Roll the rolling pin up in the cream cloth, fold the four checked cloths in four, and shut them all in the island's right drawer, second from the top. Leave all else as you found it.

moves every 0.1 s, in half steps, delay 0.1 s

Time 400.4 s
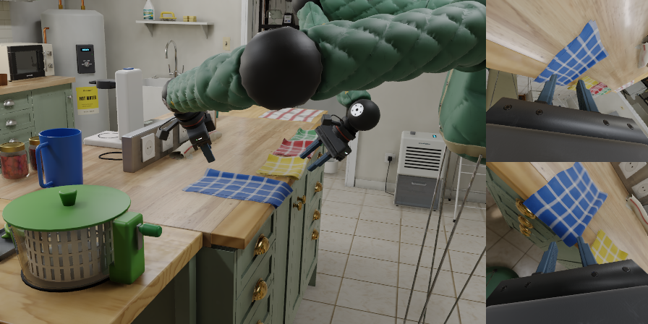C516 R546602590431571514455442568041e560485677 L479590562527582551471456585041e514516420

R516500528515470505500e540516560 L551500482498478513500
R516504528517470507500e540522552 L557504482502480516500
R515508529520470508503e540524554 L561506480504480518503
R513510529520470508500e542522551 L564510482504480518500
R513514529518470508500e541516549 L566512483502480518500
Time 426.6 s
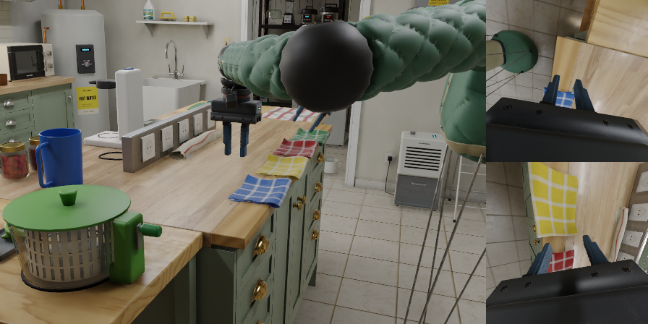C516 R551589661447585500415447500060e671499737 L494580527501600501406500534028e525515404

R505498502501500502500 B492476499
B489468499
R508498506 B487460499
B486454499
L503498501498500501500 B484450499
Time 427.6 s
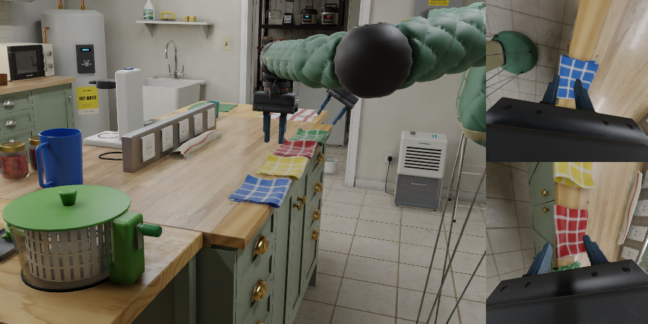C516 R582589699447585501415447501060e704499778 L524580566500600500406500535028e555515446

B483446498
B483449498
B485455499
B488461499
B490469499
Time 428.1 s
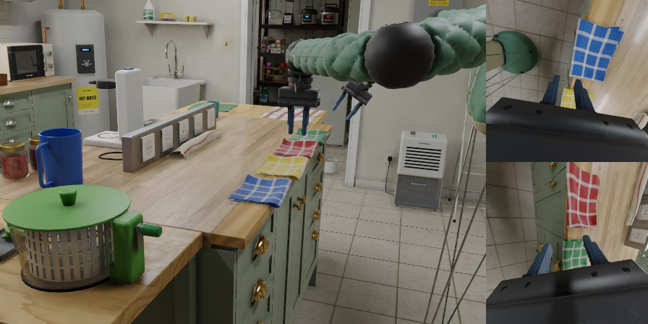C516 R598589721447585501415447501060e718499795 L540580588500600500406500535028e568515464

B492477499
B495485500
hold
hold
hold
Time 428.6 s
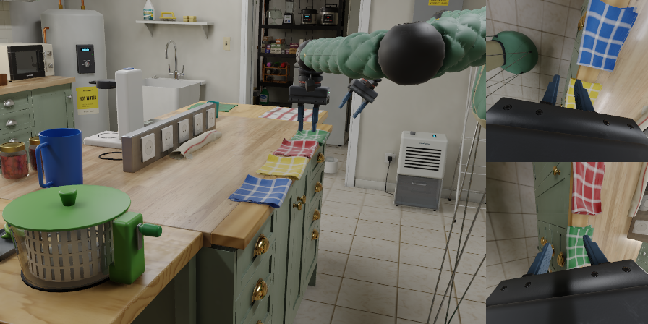C516 R605589729447585501415447501060e725499804 L547579597500600500406500535028e575515473

R510530522502506512500 L501496468
R522562547502510523500 L504492441
R530578557502512527500 L505492428
R527574556502514529500 L506492430
R522580554504514528500 L499496430500498500500
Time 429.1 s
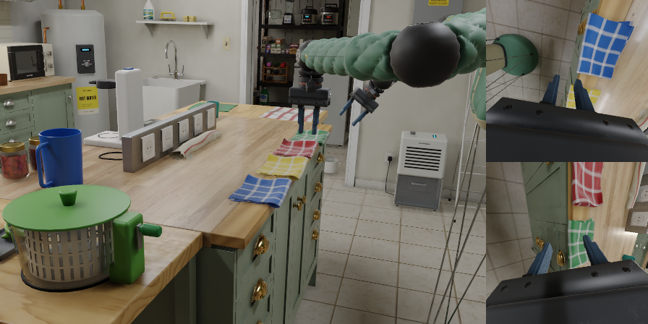C516 R608600736437578505423437505060e734505804 L546579587500600500407500535028e582513465

R518578549503514526500 L498498430
R515574546503514526500e499536498 L497500435
R517572545504512528500e490536497 L500498436
R517570541505510526500 L502496442
R519570540507508523500 L505494445
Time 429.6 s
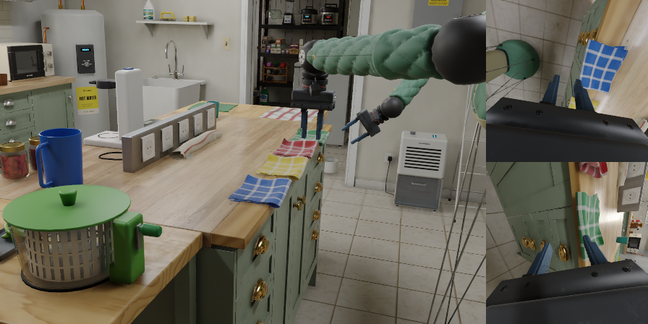C516 R613622751420557517444418512060e739517802 L546579568500600500406500535028e596510451

R517568541507506523500 L505494451
R515566539507506525500 L504494454
R515570539507506525500e461552493 L504496454
R515566535507506523500e457550493 L505496456
R515566535508508522500 L505496456
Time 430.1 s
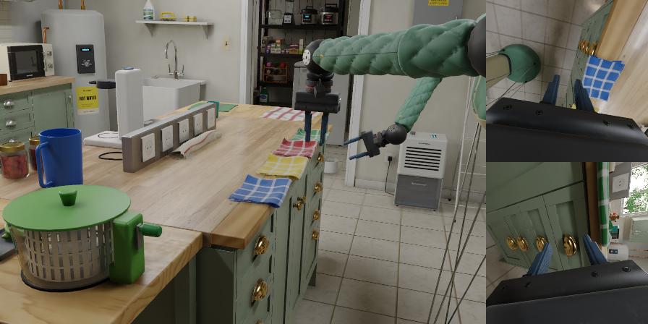C516 R616639760411540524461408510060e734527801 L547578556500600500406500535028e604508444

R514566533508508522500 L507496455
R514568531507506523500 L506496453
R512568527507506523500 L508496452
R511568524506508521500e446572475 L508496452
R510570522506506523500 L506496449
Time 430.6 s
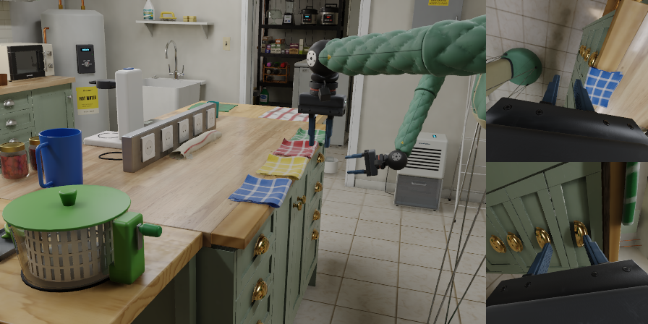C516 R620660770407517532484401505060e722547796 L548578543500600500406500535028e617505437

R503568520510504526500 L507498444
R499572520512502532500 L509498437
R488572519513502534500e439608439 L509496433
R482574520513502534500e434614426 L510496428
R475574520513502534500e436620413 L511498426
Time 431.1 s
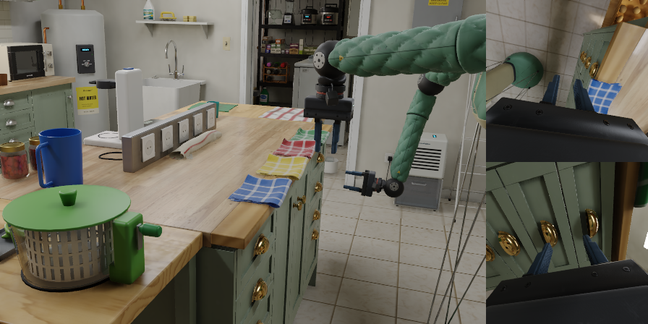C516 R619679775407488534511401496060e708572783 L549577527500600500406500535028e630501430

R477572519512502532500e443618404 L512498429
R486544509508502521500 L509498456
R495512504
hold
hold
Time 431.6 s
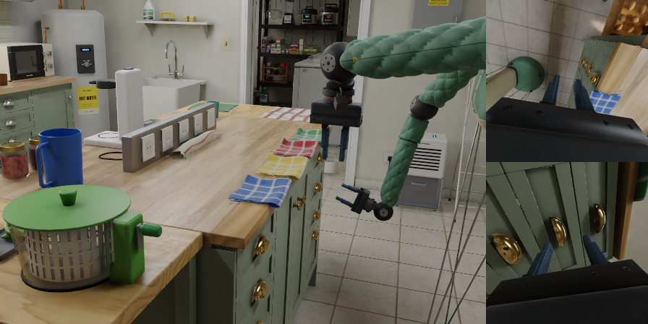C516 R615691778411468532530405489060e701588770 L550578515500600500406500535028e638499427

hold
hold
R501498502
R500498504 L503496503
hold
hold
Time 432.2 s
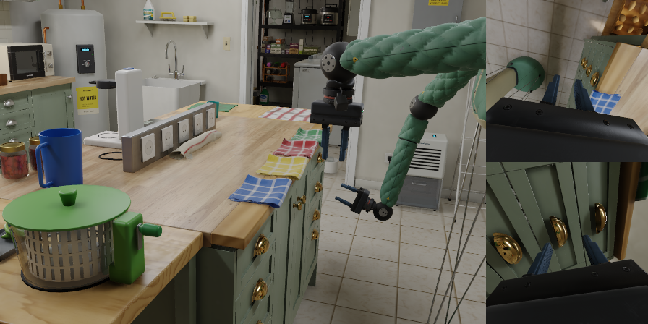C516 R615691778411469533529405489060e701588770 L551578515500600500406500535028e638499427

hold
R488500513503498507497
R475502524506498515494
R467502527504498518500
R469500526504498518490
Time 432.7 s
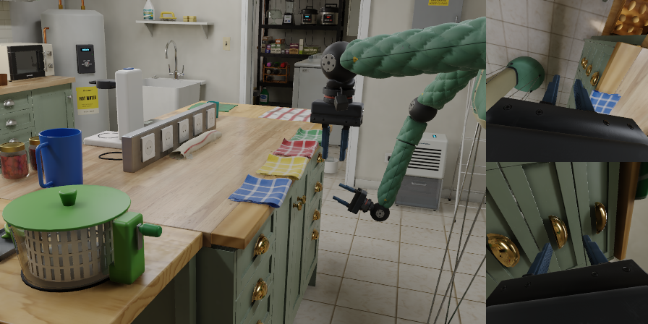C516 R611691781413462531536407487054e697593764 L551577515500600500406500535028e638499427

R475498520506498517500
R476496515506500517500 L503496503
R477494513502500512500
R478494510500500504496
R480492510
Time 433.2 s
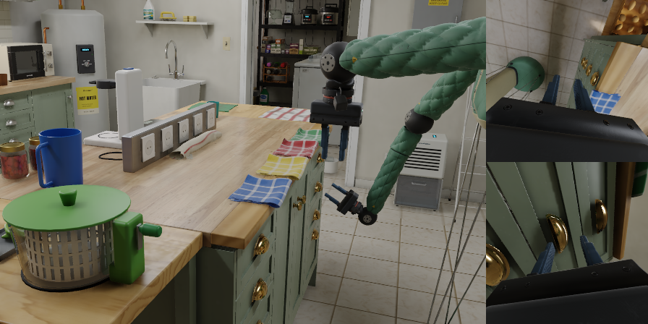C516 R604691786418450528547413484050e691601754 L550578516500600500406500535028e638499427

R478490508
R479486508
R481484507500500500496
R484482508
R489482504
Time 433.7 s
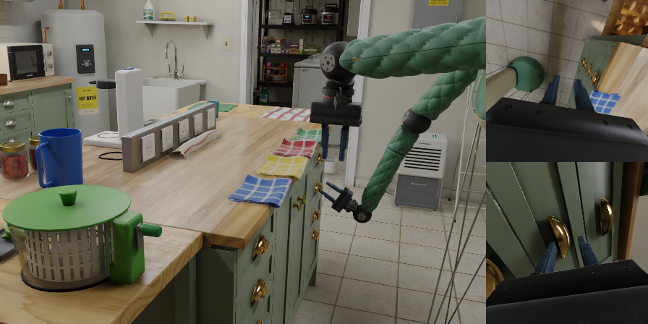C516 R598688788418450528547413484042e688599755 L550578516500600500406500535028e638499427

R494488502
hold
hold
hold
R501498502500500500495
R498498501500500500490
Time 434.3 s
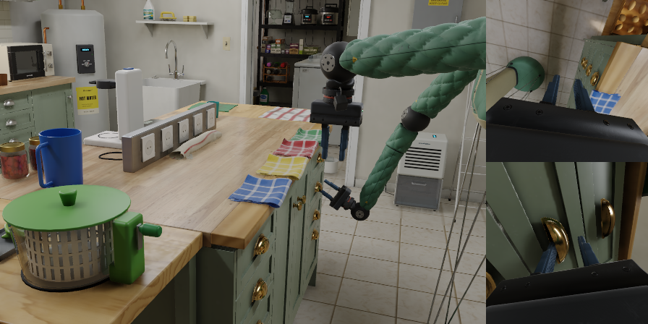C516 R596687788418450528547413484042e688598756 L550578516500600500406500535028e638499427

R498500501
R498496501501500502494
R498498501
R500496500500500500490
R499496503500500500490
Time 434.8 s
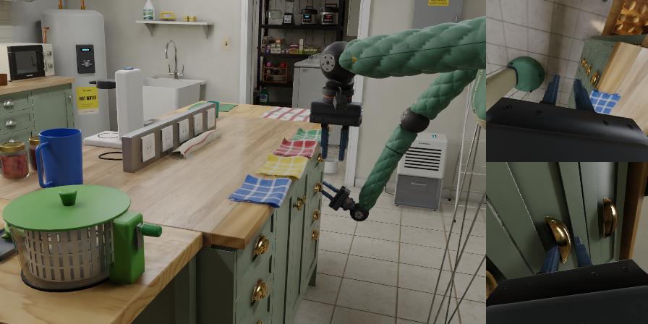C516 R596687789418450528547413484028e688599754 L550577516500600500406500535028e638499427

R499498503500500500490
hold
hold
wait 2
R498498501
R496500501
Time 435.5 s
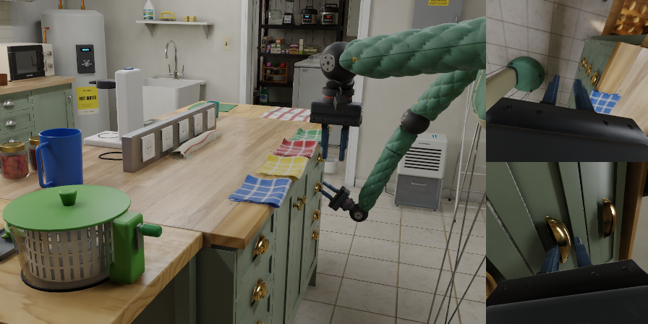C516 R596687789419449528548414483027e687600753 L550578516500600500406500535028e638499427

hold
hold
hold
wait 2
R501500502
R506500500
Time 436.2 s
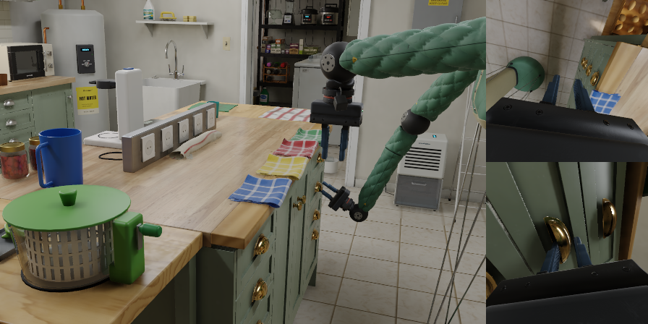C516 R596687789419449527549414483027e687601752 L550578516500600500406500535028e638499427

R512500498
R517500494
R522500492
R526500490
R533500490
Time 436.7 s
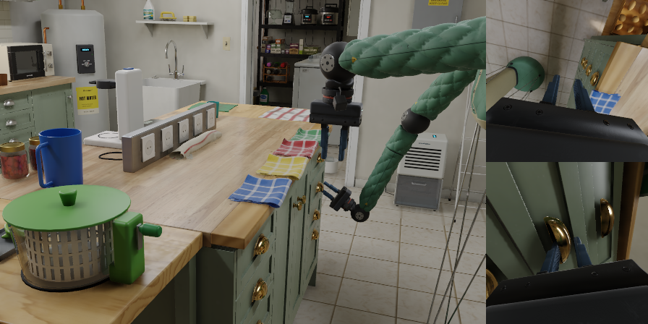C516 R598687788419448528549414483027e689599755 L550578516500600500406500535028e638499427

R533500490e509492514
R533500490
R533500490
R536500489
R538500488
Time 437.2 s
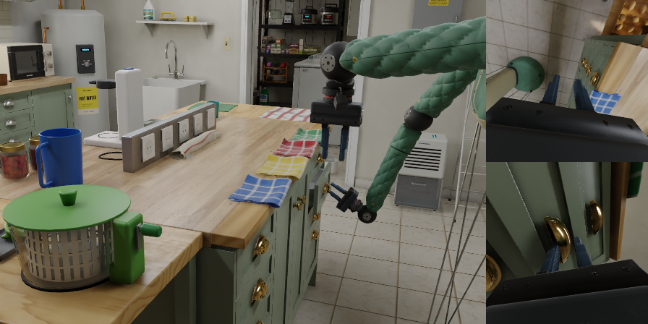C516 R606687785419448528549414483027e692598757 L550578516500600500406500535028e638499427

R542500487
R540500487
R529500491
hold
hold
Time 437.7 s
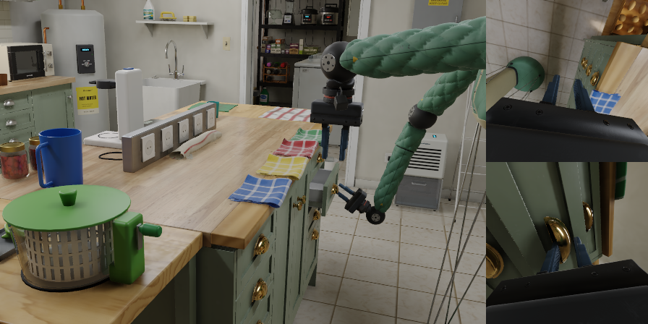C516 R614687782419448528549414483027e697596761 L551577516500600500406500535028e638499427

hold
hold
hold
R501502502
hold
hold
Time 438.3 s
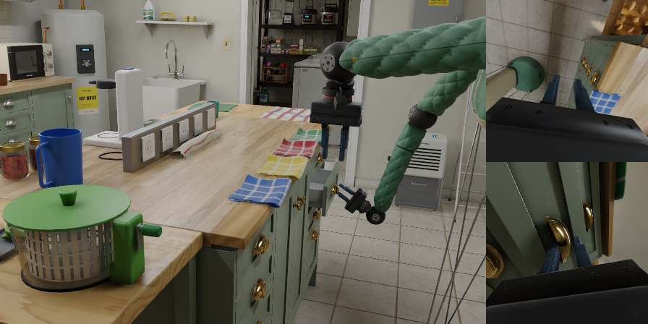C516 R614687782419448527549414483027e697596761 L550578516500600500406500535028e638499427

hold
R523502493
R544502486
R559502482
R561502481e544496516
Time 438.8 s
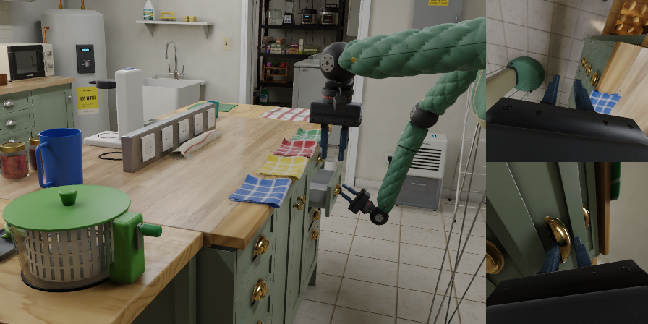C516 R619688781419448527549414483027e700596762 L550578516500600500406500535028e638499427

R561502481e555500511
R559502482e559500510
R558502483e557500509
R558502483e557500509
R558502483e557500504
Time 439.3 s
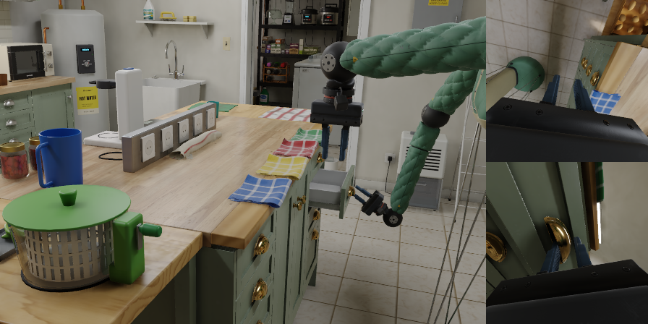C516 R633688776419448527549414483027e713595765 L551578516500600500406500535028e638499427

R560502482e559500504
R559502482e558500502
R558502483e556500501
R559502482e557500498
R559502482e557500498
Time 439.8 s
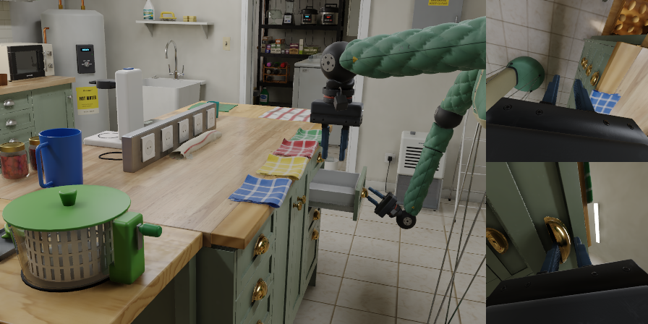C516 R647688771419448527549414483027e727596765 L550577516500600500406500535028e638499427

R559502482e558500495
R554502484e554500495
R537502490e535498498
hold
hold
